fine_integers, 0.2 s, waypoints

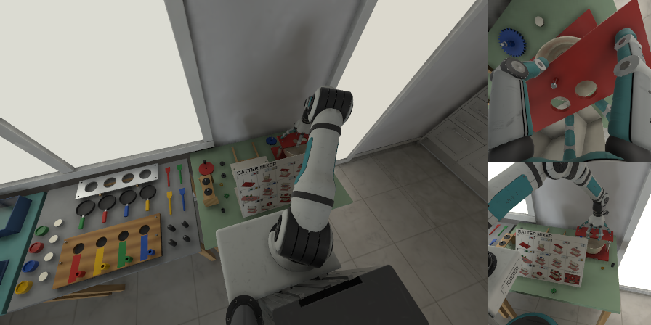R 614 -367 975, 1 -1 -100, -100 1 -1, 102, tips 0 -64 147, 99 -33 140, 33 45 147, -33 45 147, -100 -33 138. Base. Camera 12 164 1794, 54 -16 -83, -28 -96 0
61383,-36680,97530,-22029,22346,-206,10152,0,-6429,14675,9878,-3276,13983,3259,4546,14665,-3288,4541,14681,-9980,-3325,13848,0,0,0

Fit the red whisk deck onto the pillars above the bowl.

61332,-36608,97103,-22033,22323,-242,8598,0,-3749,14294,9329,-3034,14289,3550,2252,14264,-3663,2450,14379,-9439,-3090,14182,12,-17,1
